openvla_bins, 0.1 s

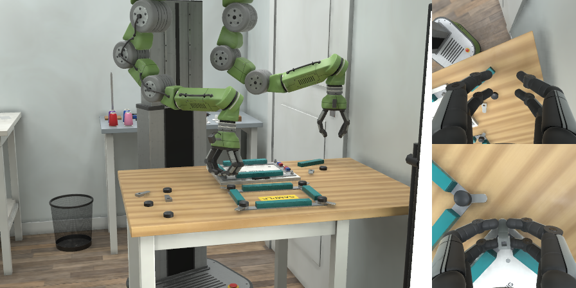R 21 107 1842, -9 99 4, -82 -10 57, 10, tips 18 -15 130, 18 11 130, -18 15 130, -18 -15 130. L 444 -42 2116, 0 98 20, 98 4 -17, 41, tips 19 29 147, 18 -28 147, -18 -28 146, -18 29 146. Base. Camera 509, 0 -98 -20

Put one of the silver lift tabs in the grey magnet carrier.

128 129 127 130 126 128 0 128 128 128 128 128 128 128 128 128 128 128 128 128 128 128 128 128 128 85 128 128 128 128 128 128 128 128 128 128 128 128 128 128 128
